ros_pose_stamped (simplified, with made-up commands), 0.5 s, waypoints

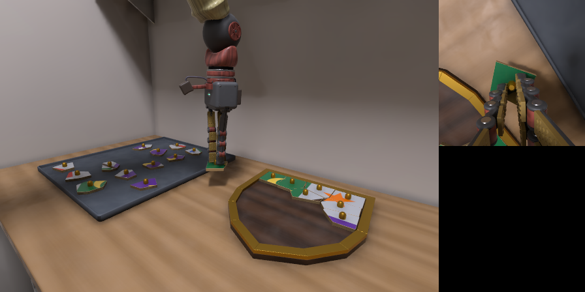R 616 -252 77, 0 1 -100, 73 68 0, 11. Base. Camera 127 -460 265, 88 37 -29, 39 -92 1
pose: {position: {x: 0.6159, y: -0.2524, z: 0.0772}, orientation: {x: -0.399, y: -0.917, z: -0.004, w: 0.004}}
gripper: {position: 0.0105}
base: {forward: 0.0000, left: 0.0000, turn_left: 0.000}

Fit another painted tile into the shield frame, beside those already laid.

pose: {position: {x: 0.6201, y: -0.3634, z: 0.0577}, orientation: {x: -0.646, y: -0.763, z: -0.002, w: 0.002}}
gripper: {position: 0.0000}
base: {forward: 0.0003, left: 0.0000, turn_left: 0.000}
